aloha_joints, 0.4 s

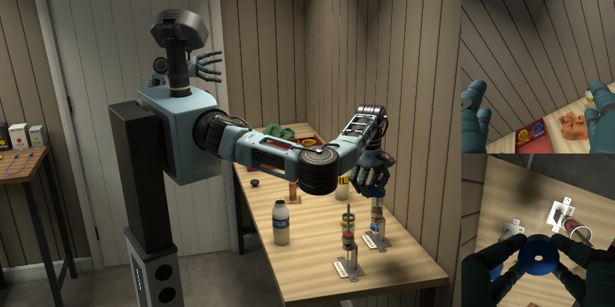R joints 67 71 -62 104 83 -97 -148, 460 -362 254, 2 -1 -100, -100 3 -2, 25, tips 19 -20 130, 19 22 131, -19 22 131, -19 -22 131. L joints -15 37 72 133 108 -74 43, 369 389 515, 88 -47 -7, -46 -78 -43, 112, tips 19 66 131, 19 -66 131, -19 -66 131, -19 66 131. Torso joints 781. Base. Camera -435 -1293 902, 41 83 -38, 88 -47 -8
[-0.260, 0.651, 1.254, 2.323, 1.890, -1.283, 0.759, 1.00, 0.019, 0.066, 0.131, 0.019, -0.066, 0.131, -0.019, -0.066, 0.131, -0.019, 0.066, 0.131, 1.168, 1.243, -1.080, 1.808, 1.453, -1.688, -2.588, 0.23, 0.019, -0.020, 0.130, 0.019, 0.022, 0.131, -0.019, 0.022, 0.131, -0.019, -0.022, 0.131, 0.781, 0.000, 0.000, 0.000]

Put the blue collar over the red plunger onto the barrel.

[-0.260, 0.653, 1.252, 2.322, 1.887, -1.281, 0.760, 1.00, 0.019, 0.066, 0.131, 0.019, -0.066, 0.131, -0.019, -0.066, 0.131, -0.019, 0.066, 0.131, 1.117, 1.407, -1.054, 2.138, 1.544, -1.664, -2.531, 0.10, 0.019, -0.007, 0.126, 0.019, -0.001, 0.122, -0.019, 0.000, 0.123, -0.019, -0.001, 0.123, 0.781, 0.000, 0.000, 0.000]
